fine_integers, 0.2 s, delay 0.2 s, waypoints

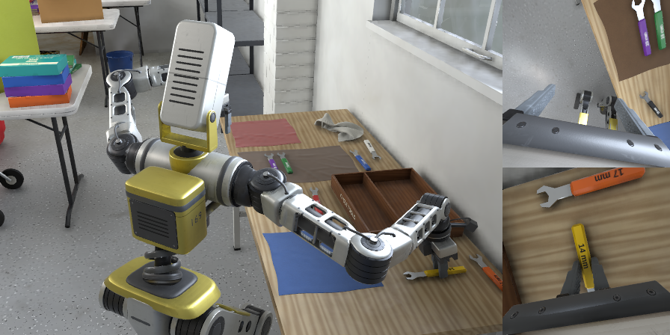R 262 -626 15, 16 -20 -97, -79 -62 0, 20. L 439 187 197, 0 0 -100, 0 -100 0, 110. Base. Camera -884 -681 866, 78 42 -47, 48 -88 0
26156,-62616,1454,27015,-13174,3494,1996,43878,18740,19677,31411,6,5,11000,0,0,0

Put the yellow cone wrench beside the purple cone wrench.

26274,-62629,6364,27024,-13181,3505,49,43852,18828,19683,31410,6,4,11000,0,0,5
